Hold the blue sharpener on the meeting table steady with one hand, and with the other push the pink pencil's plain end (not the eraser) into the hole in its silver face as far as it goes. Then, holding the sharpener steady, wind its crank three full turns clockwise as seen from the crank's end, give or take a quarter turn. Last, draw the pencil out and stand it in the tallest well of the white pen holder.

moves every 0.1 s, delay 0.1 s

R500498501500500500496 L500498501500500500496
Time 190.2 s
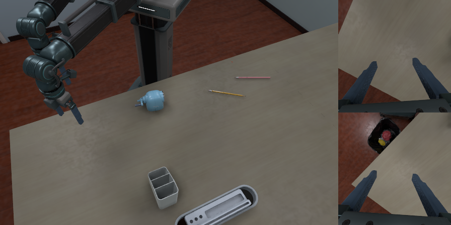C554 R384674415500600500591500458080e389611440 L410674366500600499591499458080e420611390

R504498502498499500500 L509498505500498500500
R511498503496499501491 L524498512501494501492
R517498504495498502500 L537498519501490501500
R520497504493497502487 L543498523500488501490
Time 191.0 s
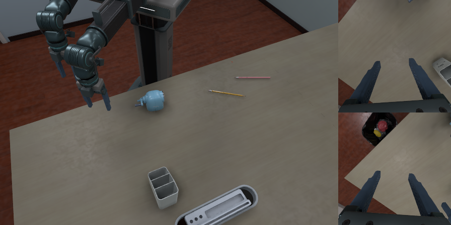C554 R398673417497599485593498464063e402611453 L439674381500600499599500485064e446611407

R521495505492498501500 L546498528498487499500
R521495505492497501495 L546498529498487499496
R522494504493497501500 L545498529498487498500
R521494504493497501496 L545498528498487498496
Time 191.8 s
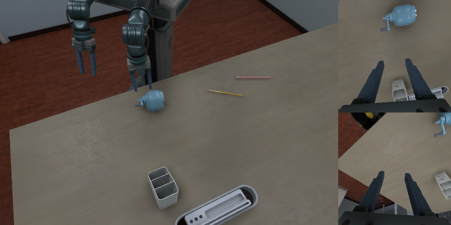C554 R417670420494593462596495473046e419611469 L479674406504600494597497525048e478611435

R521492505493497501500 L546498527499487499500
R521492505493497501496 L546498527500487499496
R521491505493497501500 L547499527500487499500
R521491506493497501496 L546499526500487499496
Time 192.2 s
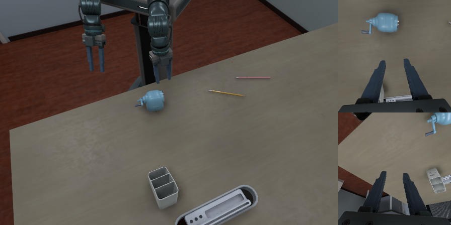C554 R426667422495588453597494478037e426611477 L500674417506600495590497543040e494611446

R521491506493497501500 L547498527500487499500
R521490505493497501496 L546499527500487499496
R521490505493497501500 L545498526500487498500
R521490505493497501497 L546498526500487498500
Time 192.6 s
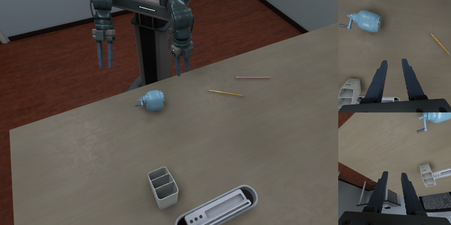C554 R435663424495582443598494483029e433611484 L520674429508600496579496561032e508611456

R521489506493497501500 L546498527500487498500
R521489506493497501500 L545498528500487498500
R521489506493496501500 L545498528500486498500
R521489505493496501500 L545498528500486498497
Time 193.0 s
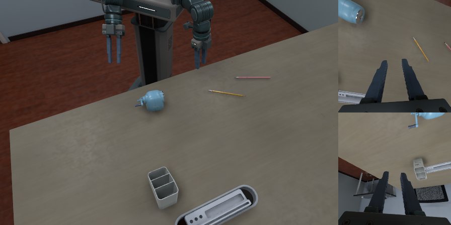C554 R445659426497576435599494488026e439611491 L541674441510599497565495576032e523611465

R521489506493497501500 L545498529499487497500
R521489506493497501500 L544498530499487496497
R521488506493497501500 L544498531498486496497
R521488506493497501500 L544497530498487497500
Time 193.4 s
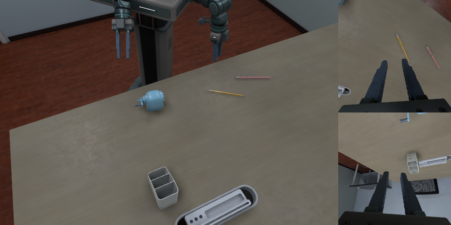C554 R455654428498568427600495493026e445611497 L561674454515599498548495588029e535611475

R522488506494496501500 L543497531498487497500
R521488506494496501500 L543497531497487496500
R520488507493497501500 L543497531497487496500
R521488507493497501500 L542497531498487496500
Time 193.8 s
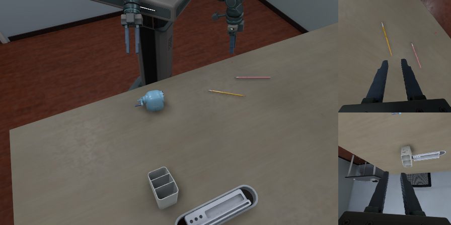C554 R464650430501561421600497499026e451611502 L580673468519598497530497595029e548611485

R521488506494496501500 L543497532498486496500
R520488506494496501500 L542498531498487497500
R518488506494497501500 L539498528498488498500
R516490505495498501500 L535498523499489499500
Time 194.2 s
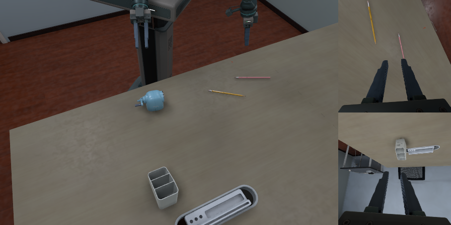C554 R474645433504553415600499504026e457611507 L599673481523597498510500599029e562611494

R513491504496498500500 L529498518499491499500
R510493503497498500500 L522498514500493499500
R505495503498499500500 L513498509
L505498504
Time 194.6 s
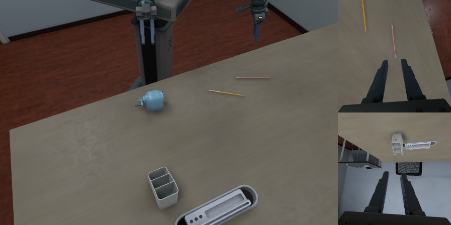C554 R479642434506549413600500506026e460611509 L610672487524597500500500600029e571611498

hold
L498498500500499500500
R499499500
L499498501500500500500
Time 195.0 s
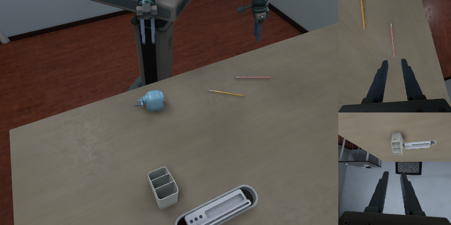C554 R479642434506549413600500506026e460611509 L610672488524597500499500600029e571611498

hold
hold
R498499501 L499498500
hold
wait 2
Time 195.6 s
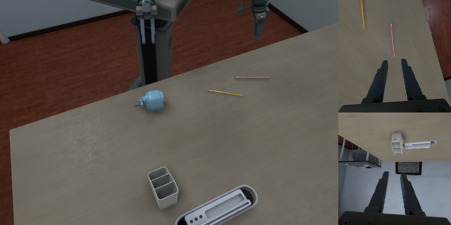C554 R479642434506549413600500506026e459611509 L610672488524597500499500600029e571611498

R498500501 L499500500
R498504501e500505500 L499503500e500505500
R499508500e500509500 L499508501e500509500
R499513500e501515499 L499513501e500515500
R499518500e501519500 L499518500e500519500
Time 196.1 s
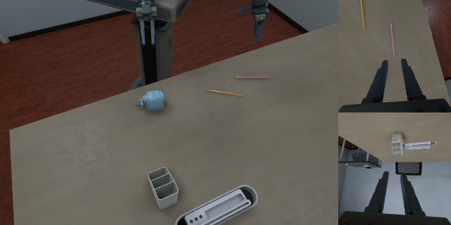C554 R478645434506549413600500506026e459615509 L610675488524597500499500600029e571615498

R499522501e501521499 L499522500e501521500
R499526501e501522498 L499525500e503522500
R499528501e501522497 L499527501e504522500
R499525500e501521498 L499526501e502521500
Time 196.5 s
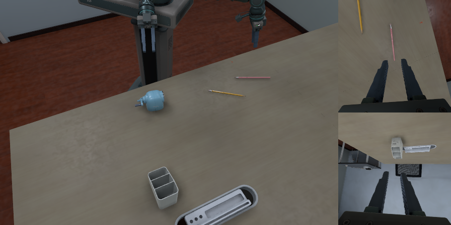C554 R478656434506550414600500506026e459625509 L610685488523597500499500600029e572625498

R499524500e501522499 L499526501e501522500
R499523501e501521500 L499525500e501521500
R499523501e500521500 L499525500e501521500
R499524500e500521499 L499527500e501521500
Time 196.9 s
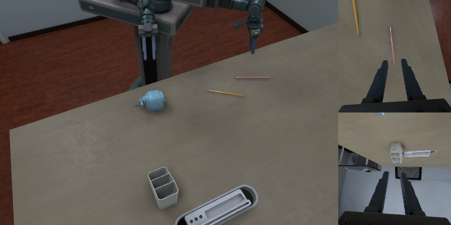C554 R478666434506551414600500506026e459635509 L610695488523597500499500600029e572635498

R499524500e501522499 L499527501e501522500
R499524500e500522499 L499527501e501522500
R499523501e500521500 L499526501e501521500
R499523501e500521500 L499526500e501521500
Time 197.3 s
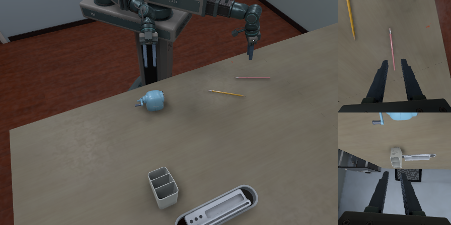C554 R478676434506551414600500506026e459645508 L610705488523597500499500600029e572645498

R499522501e500521500 L499525500e500521500
R499524500e501522499 L499526500e501522500
R499524500e501522499 L499527500e501522500
R499523500e500521499 L499526500e501521500
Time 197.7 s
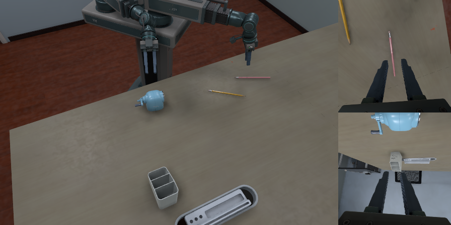C554 R478686434506551414600500506026e459655508 L610715488523597500499500600029e572655498

R499522501e500521500 L499525501e500521500
R499524501e500522500 L499526501e501522500
R499523501e501522500 L500526500e501522500
R499522500e500522500 L500524500e501522500
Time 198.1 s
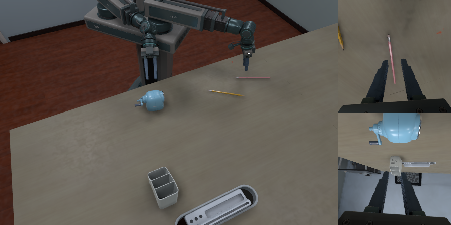C554 R478696434506551414600500506026e459665509 L610725488523597500499500600029e572665498

R499519500e500522501 L499521500e498522500
R499514500e500518501 L499516501e498518500
R500508501e500511501 L499509501e499511500
R500503501
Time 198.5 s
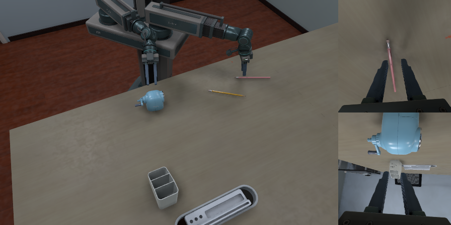C554 R478703434506549413600500506026e459673509 L610734488524597500499500600029e571673498

L499499500
hold
hold
L504498494
L508498490
